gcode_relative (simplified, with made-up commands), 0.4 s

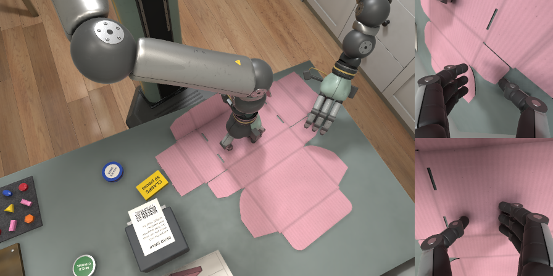R 521 -66 20, 0 1 -100, 1 100 1, 51, tips 0 -35 145, 23 34 147, 0 33 147, -23 34 146. L 612 146 37, 28 -55 -79, -36 70 -62, 53, tips 0 35 144, 23 -35 147, 0 -35 147, -23 -35 147. Base. Camera 769 -356 835, -34 24 -91, 58 81 0

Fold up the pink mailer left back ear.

T1 G91 G1 X0.0 Y0.0 Z0.0 A0.0 B0.0 C0.0 S35.7
T1 M100 (thumb) 0.0 1.8 -0.3
T1 M100 (ring) 0.0 -1.8 -0.1
T2 G91 G1 X1.9 Y-6.8 Z0.2 A0.0 B0.0 C0.0 S57.2
T2 M100 (thumb) 0.0 3.3 0.8
